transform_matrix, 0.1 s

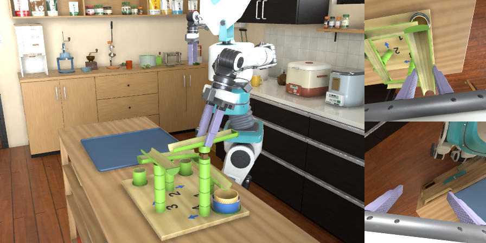R 299 -270 374, 0 0 -100, 0 100 0, 128. L 40 823 276, 27 22 -94, -62 78 0, 43. Base. Camera -137 1858 656, 22 -93 -29, -97 -23 -1
right matrix: -1.000 0.000 0.000 0.299 0.000 1.000 0.000 -0.270 0.000 0.000 -1.000 0.374; gripper: 0.128
left matrix: -0.734 -0.624 0.269 0.040 -0.585 0.782 0.216 0.823 -0.345 0.001 -0.939 0.276; gripper: 0.043
base: 0.000 0.000 0.000

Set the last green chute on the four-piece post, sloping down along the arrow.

left matrix: -0.734 -0.623 0.270 0.039 -0.585 0.782 0.216 0.823 -0.346 0.001 -0.938 0.267; gripper: 0.035
